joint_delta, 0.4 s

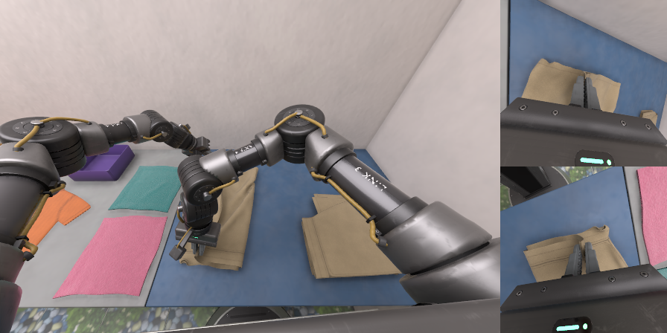R joints 91 -15 -103 100 -62 3 35, 315 139 76, -18 19 -97, 20 97 15, 8. L joints 91 24 -110 69 -35 8 -43, 725 136 103, 38 -45 -81, -16 -89 42, 3. Torso joints 724. Base. Camera 131 -5 621, 70 -5 -72, -7 -100 0

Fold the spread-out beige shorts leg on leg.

R472464476418515511457492 L453514495415536589450497
